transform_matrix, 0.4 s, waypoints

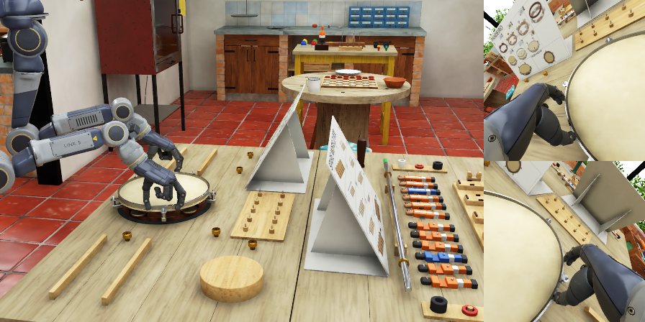R 492 98 57, 0 -1 -100, 98 20 0, 66, tips 10 7 124, 21 89 125, 6 87 125, -10 40 64, -21 39 58. L 409 353 58, 0 0 -100, -91 -42 -1, 66, tips 10 -7 124, 21 -90 125, 7 -87 125, -10 -40 65, -21 -40 58. Base. Camera 967 -1187 654, -18 93 -33, 98 19 -1
right matrix: -0.197 0.980 0.001 0.492 0.980 0.197 -0.009 0.098 -0.009 -0.001 -1.000 0.057; gripper: 0.066; thumb: 0.010 0.007 0.124; index: 0.021 0.089 0.125; middle: 0.006 0.087 0.125; ring: -0.010 0.040 0.064; little: -0.021 0.039 0.058
left matrix: 0.425 -0.905 0.004 0.409 -0.905 -0.425 0.004 0.353 -0.002 -0.005 -1.000 0.058; gripper: 0.066; thumb: 0.010 -0.007 0.124; index: 0.021 -0.090 0.125; middle: 0.007 -0.087 0.125; ring: -0.010 -0.040 0.065; little: -0.021 -0.040 0.058
base: 0.000 0.000 0.000

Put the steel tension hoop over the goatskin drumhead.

right matrix: -0.205 0.979 0.009 0.495 0.979 0.205 -0.001 0.089 -0.003 0.008 -1.000 0.066; gripper: 0.073; thumb: 0.015 0.003 0.124; index: 0.024 0.090 0.125; middle: 0.006 0.091 0.125; ring: -0.010 0.040 0.065; little: -0.021 0.039 0.059
left matrix: 0.411 -0.912 0.003 0.407 -0.912 -0.411 -0.005 0.359 0.006 -0.001 -1.000 0.064; gripper: 0.070; thumb: 0.015 -0.004 0.124; index: 0.023 -0.090 0.125; middle: 0.007 -0.089 0.125; ring: -0.010 -0.040 0.066; little: -0.021 -0.039 0.059
